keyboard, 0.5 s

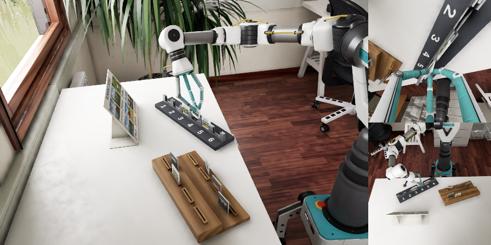R 15 659 1030, 29 88 -39, 80 0 60, 0, tips 0 -7 199, 4 4 199, -4 4 199. Camera 744, -3 57 82, 100 5 0

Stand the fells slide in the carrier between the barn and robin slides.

> a1 f11 w2 k3 l2 z6
